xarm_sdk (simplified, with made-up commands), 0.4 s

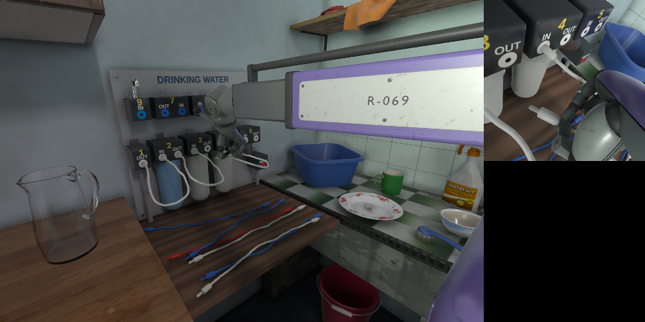R 760 -17 231, 19 18 -97, 38 -92 -10, 0, tips 18 39 104, 20 53 103, 7 33 70, -8 29 64, -17 31 56. Base. Camera 128 370 462, 77 -56 -31, -60 -80 -3
arm.set_servo_cartesian([759.9, -17.1, 230.9, -174.0, -14.0, 20.9])
arm.set_gripper_position(0)
arm.move_thumb(17.5, 39.2, 103.7)
arm.move_index(19.7, 52.5, 102.8)
arm.move_middle(6.6, 32.6, 69.8)
arm.move_ring(-7.7, 28.8, 64.3)
arm.move_little(-16.7, 30.9, 56.3)
base.move(0.0, 0.0, 0.0)

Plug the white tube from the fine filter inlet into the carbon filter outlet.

arm.set_servo_cartesian([792.1, -14.4, 245.1, -184.4, -24.3, 5.7])
arm.move_thumb(21.7, 62.8, 84.7)
arm.move_index(25.9, 32.5, 82.8)
arm.move_middle(6.6, 31.9, 69.8)
arm.move_ring(-8.0, 28.2, 63.2)
arm.move_little(-16.7, 31.0, 57.5)
